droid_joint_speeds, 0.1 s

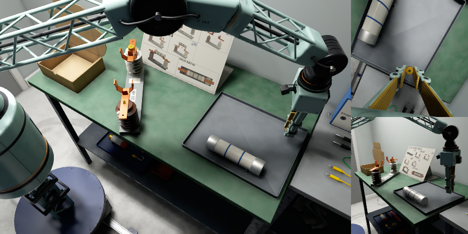R joints 56 69 48 0 61 15, 634 -880 68, 1 -1 -100, 95 33 0, 26. Torso joints 231. Base. Camera -73 -871 918, 49 35 -80, 55 -83 -3

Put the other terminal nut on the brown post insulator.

[-0.01, -0.41, 0.87, 0.04, -0.58, -0.75, 0.92, 0.000, 0.000, 0.000, 0.00]
